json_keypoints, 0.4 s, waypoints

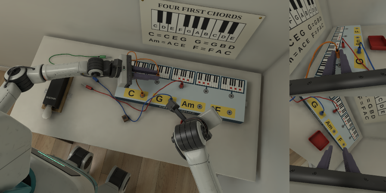R 483 -373 256, 48 -15 -87, 72 -50 48, 35. L 616 -132 115, 44 -80 -41, -88 -48 0, 14. Base. Camera 246 -295 994, 28 18 -94, 45 -89 -3
{"right": {"points": [425.8, -355.4, 359.9, 463.2, -359.3, 242.6, 503.3, -386.8, 269.4]}, "left": {"points": [563.2, -36.5, 164.6, 601.1, -140.3, 114.9, 630.5, -124.1, 114.9]}, "base": [0.0, 0.0, 0.000]}

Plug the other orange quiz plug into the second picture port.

{"left": {"points": [560.5, -35.4, 133.6, 604.7, -135.1, 82.6, 622.2, -125.4, 82.6]}, "base": [0.0, -0.1, 0.000]}
